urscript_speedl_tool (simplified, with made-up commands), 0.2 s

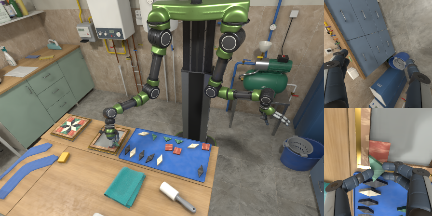R -412 971 793, 1 100 -1, 9 1 100, 16, tips 0 -17 129, 12 17 131, -12 16 131. L 687 922 848, 59 71 -38, -39 66 64, 126, tips 0 75 145, 12 -74 147, -12 -74 147. Base. Camera 1874, -6 65 76, 100 9 0

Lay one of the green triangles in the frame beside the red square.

right: speedl(in_tool([0.211, 0.016, 0.016, 0.00, 0.00, 0.46]), a=5)
right: rq_move(252)
right: set_thumb([0.000, 0.000, 0.000])
right: set_index([0.000, 0.000, 0.000])
right: set_middle([0.000, 0.000, 0.000])
left: speedl(in_tool([0.000, 0.000, 0.000, 0.00, 0.00, 0.00]), a=5)
left: rq_move(0)
left: set_thumb([0.000, 0.000, 0.000])
left: set_index([0.000, 0.000, 0.000])
left: set_middle([0.000, 0.000, 0.000])
set_base([0.000, 0.000, 0.00])
